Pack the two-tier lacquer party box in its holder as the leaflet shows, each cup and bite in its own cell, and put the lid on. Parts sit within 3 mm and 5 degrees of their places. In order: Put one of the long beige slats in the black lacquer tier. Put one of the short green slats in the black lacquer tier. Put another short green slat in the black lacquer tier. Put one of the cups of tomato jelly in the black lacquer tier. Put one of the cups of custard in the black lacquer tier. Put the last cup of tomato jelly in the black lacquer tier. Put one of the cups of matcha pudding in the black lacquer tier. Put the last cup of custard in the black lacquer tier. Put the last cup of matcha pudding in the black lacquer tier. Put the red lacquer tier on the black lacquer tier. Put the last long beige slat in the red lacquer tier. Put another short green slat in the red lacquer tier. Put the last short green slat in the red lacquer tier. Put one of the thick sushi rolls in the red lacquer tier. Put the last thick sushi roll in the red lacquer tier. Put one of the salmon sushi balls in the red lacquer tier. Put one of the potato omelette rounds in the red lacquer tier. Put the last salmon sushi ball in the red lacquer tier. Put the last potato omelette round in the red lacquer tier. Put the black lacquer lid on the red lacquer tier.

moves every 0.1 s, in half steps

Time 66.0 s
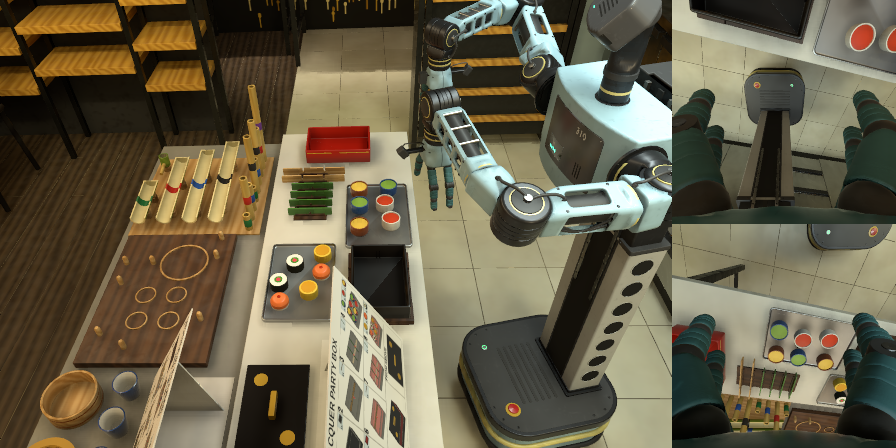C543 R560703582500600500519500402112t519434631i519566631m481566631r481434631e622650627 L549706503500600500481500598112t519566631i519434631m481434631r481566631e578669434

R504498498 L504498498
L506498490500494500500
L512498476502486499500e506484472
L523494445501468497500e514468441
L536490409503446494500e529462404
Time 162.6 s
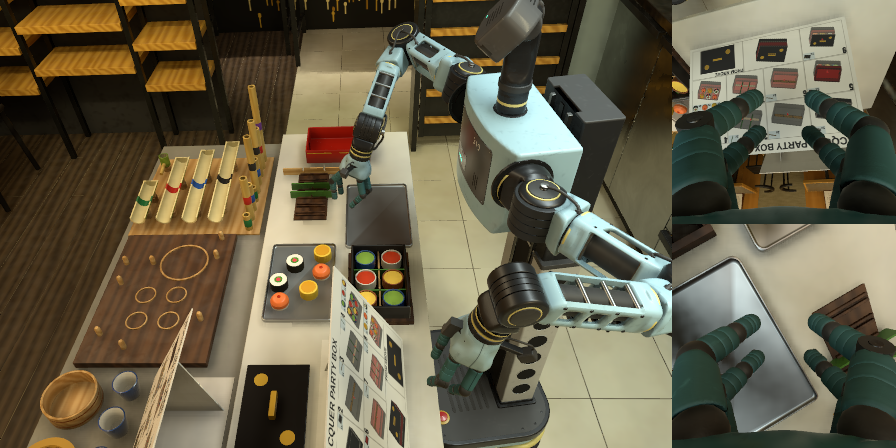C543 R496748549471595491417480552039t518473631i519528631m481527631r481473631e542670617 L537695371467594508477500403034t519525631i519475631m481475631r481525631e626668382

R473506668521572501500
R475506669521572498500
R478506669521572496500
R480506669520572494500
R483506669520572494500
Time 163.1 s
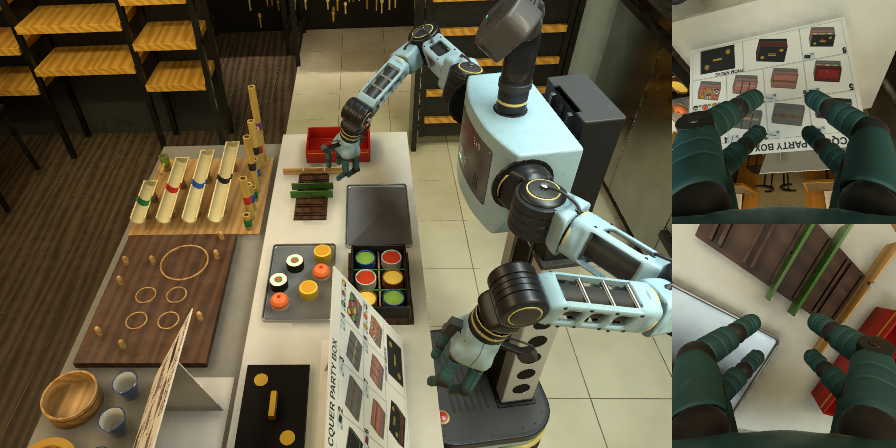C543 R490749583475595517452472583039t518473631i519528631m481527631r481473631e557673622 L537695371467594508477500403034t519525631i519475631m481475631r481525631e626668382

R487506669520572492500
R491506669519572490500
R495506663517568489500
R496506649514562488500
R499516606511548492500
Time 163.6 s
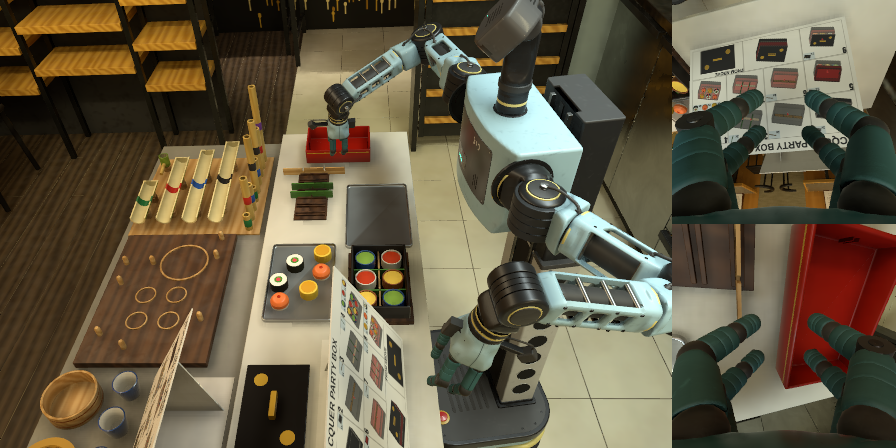C543 R489750616495594535493465593039t518473631i519528631m481527631r481473631e559673623 L537695371467594508477500403034t519525631i519475631m481475631r481525631e626668382

R499526564508532494500
R501524529
hold
hold
hold
hold
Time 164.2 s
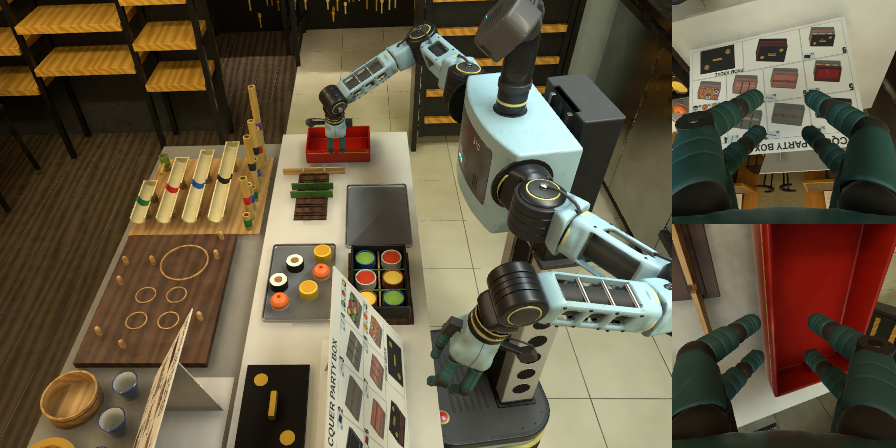C543 R489754622500593537501463593039t518473631i519528631m481527631r481473631e556673622 L537695371467594508477500403034t519525631i519475631m481475631r481525631e626668382

R502500499
R502500499500502500500t500506500i500494500m500495500r500504501
R502504499
R502510499t500506500i500494500m500494500r500505500
R504522498t500506500i500494500m500494500r500506500
R503534496t500506500i500494500m500494500r500506500
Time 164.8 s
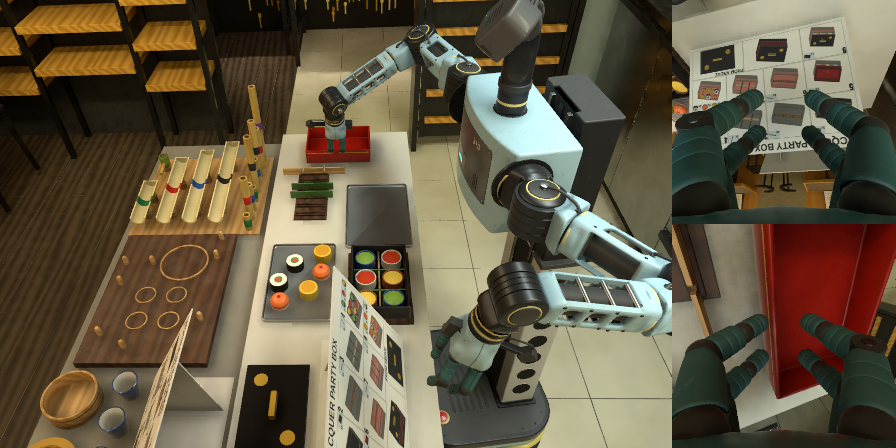C543 R489756622501593537502463593024t518480631i519521631m481521631r481478631e555673622 L537695371467594508477500403034t519525631i519475631m481475631r481525631e626668382

R504542498t500506500i500494500m500494500r500506500
R504544498t500506500i500494500m500494500r500506500
R502536499t500506500i500494500m500494500r500506500
R502526499t500506500i500494500m500494500r500506500
Rt500506500i500494500m500494500r500506500
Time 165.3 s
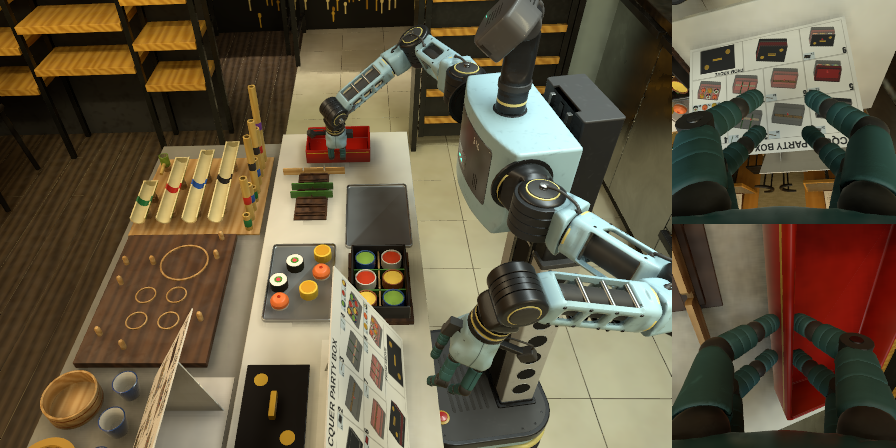C543 R489764621501593538502462593006t518490632i519512631m481512631r481487631e551674621 L537695371467594508477500403034t519525631i519475631m481475631r481525631e626668382

R503506501t500500499i500494500m500494500r500506500
Ri500499499m500499499r500506499
Rt500508497i500489495m500489495r500509496
Rt500521490i500472483m500472483r500526484
Rt500529482i500459468m500459468r500539469
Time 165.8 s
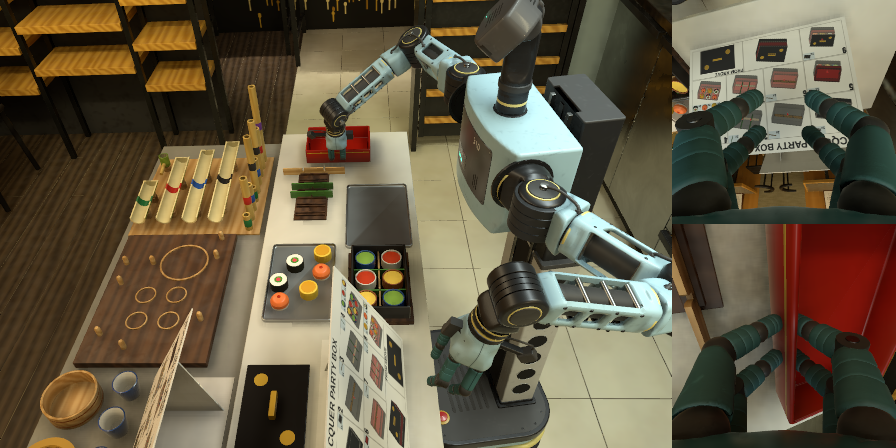C543 R489764621501593537502463593001t518493630i519510631m481510631r481492631e551674621 L537695371467594508477500403034t519525631i519475631m481475631r481525631e626668382

Rt500531478i500455460m500455460r500542463
R503496501t500529479r500540464
R502484499t500529480r500540465
R503466496503502501500
R501438481503510501500
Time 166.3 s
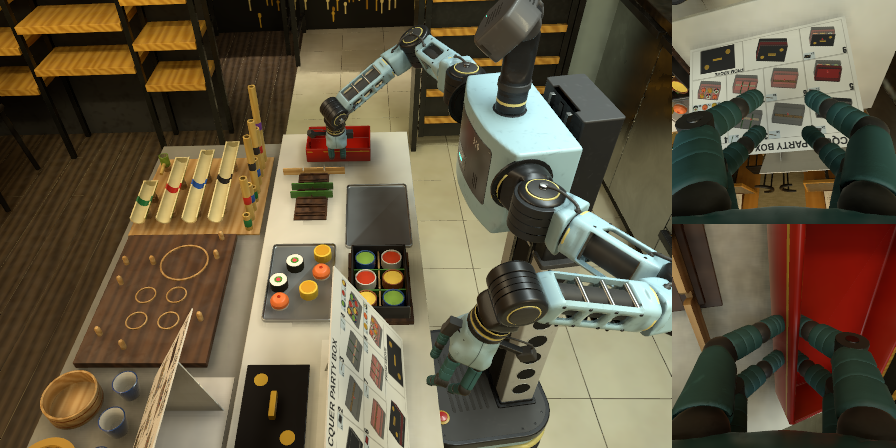C543 R489763621501593537502463593000t518494629i519510631m481510631r481494630e552674621 L537695371467594508477500403034t519525631i519475631m481475631r481525631e626668382

R503418458503522501500
R506422416502534499500
R508446376502544499500e442486483
R507470350504550498500e413488467
R508484338504552498500e398486456
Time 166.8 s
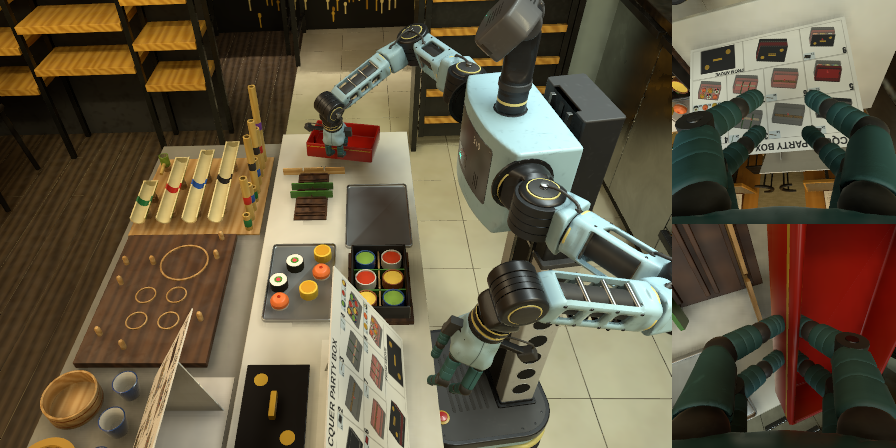C543 R490751604509593536524463590000t518494629i519510631m481510631r481494630e547671619 L537694371467594508477500403034t519525631i519475631m481475631r481525631e626668382

R510490337504552498500e395490446
R511492336502552499500t500528481i500455459r500539466e397492437
R512492338502552499500
R511492336502550499500
R511490336501550497500
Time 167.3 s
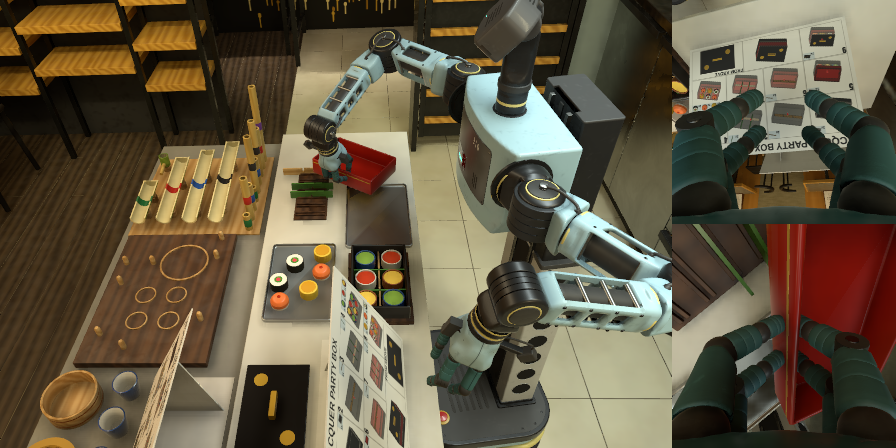C543 R492749570522592532554462575000t518494629i519510631m481509631r481494630e527670607 L537695371467594508477500403034t519525631i519475631m481475631r481525631e626668382

R511490336501552497500
R513490335501552497500
R513492335501552497500e431508398
R513492335499552498500
R512492338499552498500
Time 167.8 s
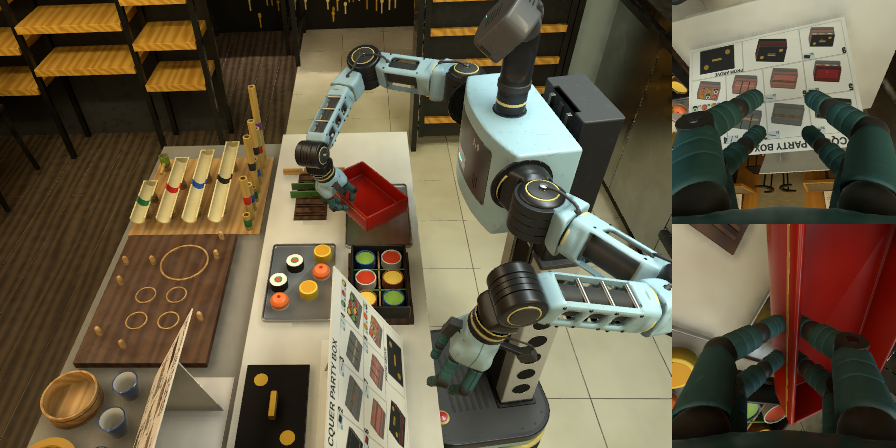C543 R494748537533592522577460550000t518494629i519510631m481510631r481494630e511672588 L537695371467594508477500403034t519525631i519475631m481475631r481525631e626668382

R512490338499552498500
R512492338499552498500
R512490338499552498500
R513492340499552498500t500527482i500455458m500455459
R514492346499550498500
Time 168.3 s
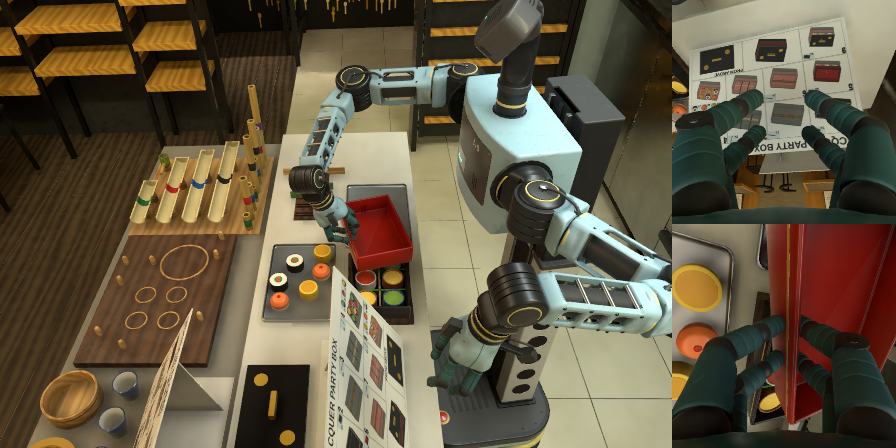C543 R496746503539592510590460519000t518494629i519510631m481510631r481494630e504676566 L537695371467594508477500403034t519525631i519475631m481475631r481525631e626668382

R513496360499544498500
R511508400497534499500
R507518440497524499500
R506518477
R503510494
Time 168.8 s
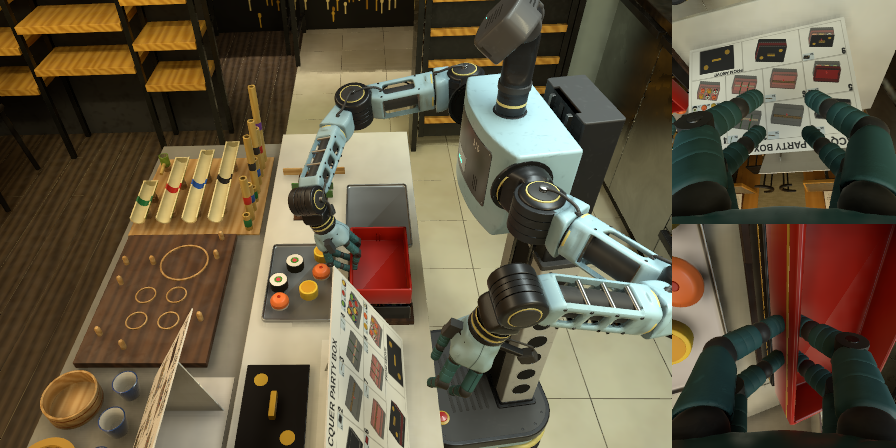C543 R498749483540591500591460498000t518494629i519510631m481509631r481494630e504679552 L537695370467594508477500403034t519525631i519475631m481475631r481525631e626668382

hold
hold
hold
hold
R502502504
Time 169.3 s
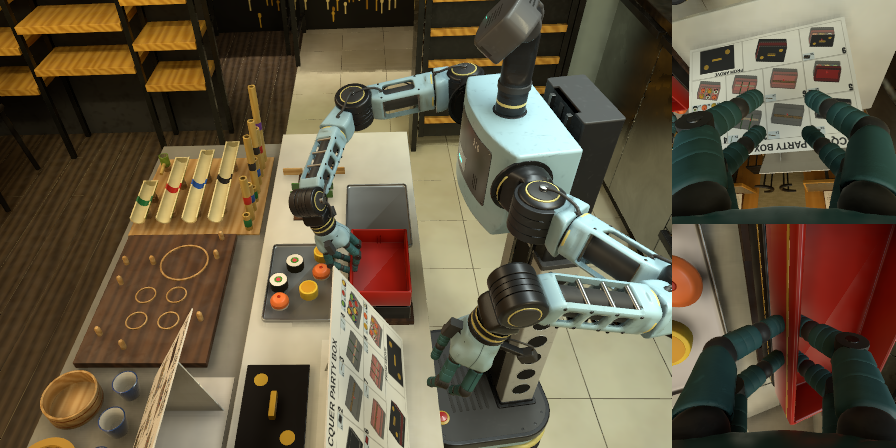C543 R498749483540592500592460498000t518494629i519510631m481509631r481494630e504680552 L537695370467594508477500403034t519525631i519475631m481475631r481525631e626668382

R502506504499498498500
R502510504
R502510504
Rt500527483i500454457m500455458r500539467
hold
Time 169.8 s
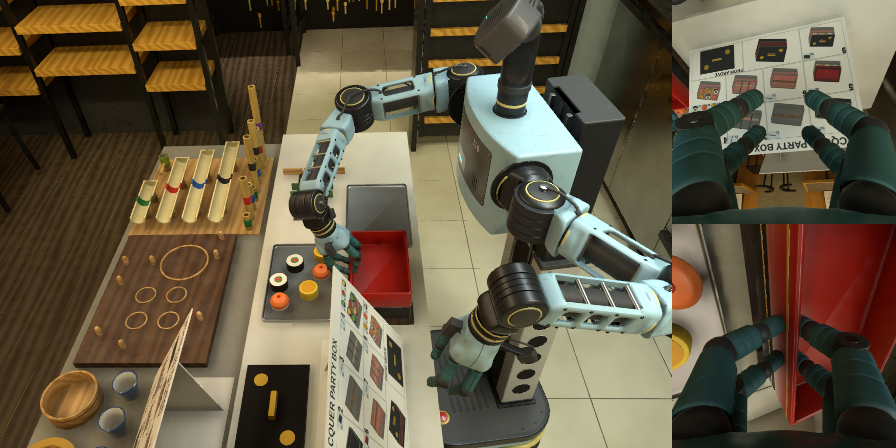C543 R498751483540592500591460499000t518494629i519510631m481509631r481494630e504681552 L537695371467594508477500403034t519525631i519475631m481475631r481525631e626668382

hold
R501500502500500500500t500514493i500472483m500472483r500523487
Rt500500499i500501500m500501500r500501500
Rt500498500i500502500m500502500r500498500
R504498503t500496500i500503500m500503500r500496500
R504498503t500489501i500509499m500509499r500489500
